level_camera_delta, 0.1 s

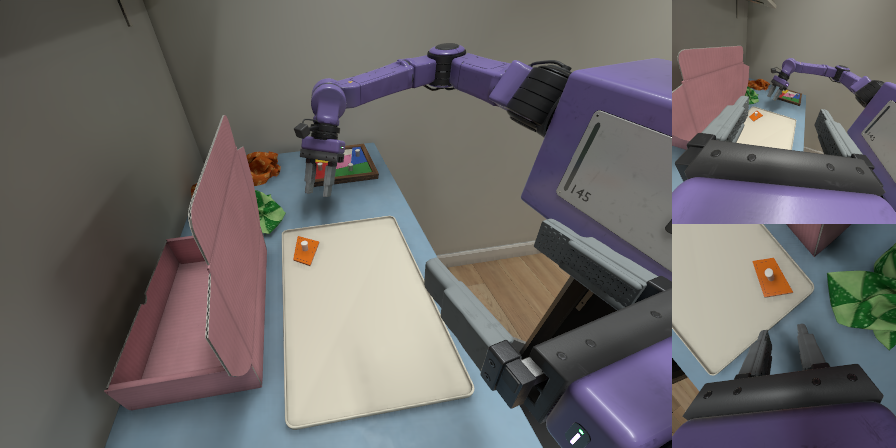R -67 422 631, -18 88 -44, -93 0 38, 38. L 116 182 163, -31 8 95, 95 -5 32, 94. Base. Camera 516, -4 65 76, 100 6 0

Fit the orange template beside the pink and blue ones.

R487502463498477500500 L500500500 B500500500
